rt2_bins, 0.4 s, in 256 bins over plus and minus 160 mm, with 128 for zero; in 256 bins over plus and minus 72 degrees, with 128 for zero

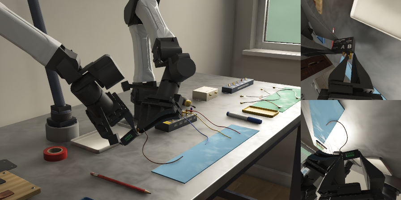R 276 14 71, -5 68 -73, -43 -67 -60, 44. L 257 83 70, 16 -63 -76, -18 74 -65, 14. Camera 920 -605 417, -65 71 -27, 74 67 0

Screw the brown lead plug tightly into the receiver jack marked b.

0 128 128 128 128 128 128 138 128 127 129 179 170 193 206
